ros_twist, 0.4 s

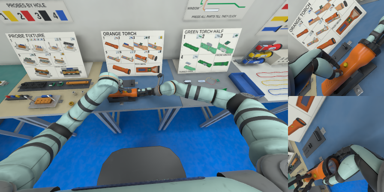R 497 -2 855, 1 100 -2, 35 -2 -94, 63, tips 12 1 104, 18 78 105, 3 74 106. L 493 102 885, 0 0 -100, -100 1 0, 0, tips 12 -30 105, 13 -49 105, 6 -37 62. Base. Head -4 48. Camera 132 -6 1349, 56 -4 -83, -7 -100 1

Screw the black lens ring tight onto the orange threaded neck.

right_twist: {linear: {x: 0.000, y: 0.001, z: 0.004}, angular: {x: 0.00, y: -2.15, z: 0.03}}
right_gripper: {position: 0.054}
right_thumb: {thumb_x: 0.002, thumb_y: 0.015, thumb_z: 0.000}
right_index: {index_x: 0.000, index_y: -0.014, index_z: 0.000}
right_middle: {middle_x: 0.000, middle_y: -0.017, middle_z: 0.001}
left_twist: {linear: {x: 0.001, y: 0.000, z: -0.002}, angular: {x: 0.00, y: 0.00, z: 0.00}}
left_gripper: {position: 0.015}
left_thumb: {thumb_x: 0.002, thumb_y: 0.003, thumb_z: -0.002}
left_index: {index_x: 0.000, index_y: -0.003, index_z: 0.001}
left_middle: {middle_x: 0.000, middle_y: 0.000, middle_z: 0.000}
cmd_vel: {linear: {x: 0.000, y: 0.000}, angular: {z: 0.000}}
head: {pan: 0.00, tilt: 0.00}
